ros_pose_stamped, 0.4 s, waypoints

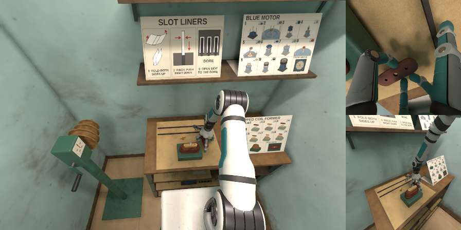R 603 -113 848, 0 0 -100, 14 -99 0, 35, tips 0 -30 133, 104 -34 137, 11 19 133, -13 20 132, -102 -33 138. Base. Camera 23 180 1805, 67 -5 -74, -7 -100 0
pose: {position: {x: 0.6027, y: -0.1131, z: 0.8476}, orientation: {x: 0.997, y: 0.071, z: 0.000, w: 0.002}}
gripper: {position: 0.0345}
thumb: {thumb_x: 0.0000, thumb_y: -0.0300, thumb_z: 0.1328}
index: {index_x: 0.1044, index_y: -0.0340, index_z: 0.1365}
middle: {middle_x: 0.0111, middle_y: 0.0193, middle_z: 0.1330}
ring: {ring_x: -0.0125, ring_y: 0.0200, ring_z: 0.1317}
little: {little_x: -0.1018, little_y: -0.0327, little_z: 0.1384}
base: {forward: 0.0000, left: 0.0000, turn_left: 0.000}

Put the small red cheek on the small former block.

pose: {position: {x: 0.5747, y: -0.0633, z: 0.9339}, orientation: {x: 0.959, y: 0.283, z: -0.002, w: 0.002}}
gripper: {position: 0.0195}
thumb: {thumb_x: 0.0000, thumb_y: -0.0199, thumb_z: 0.1274}
index: {index_x: 0.0998, index_y: -0.0325, index_z: 0.1399}
middle: {middle_x: 0.0091, middle_y: 0.0084, middle_z: 0.1267}
ring: {ring_x: -0.0109, ring_y: 0.0135, ring_z: 0.1282}
little: {little_x: -0.0928, little_y: -0.0300, little_z: 0.1435}
base: {forward: 0.0002, left: 0.0002, turn_left: 0.000}
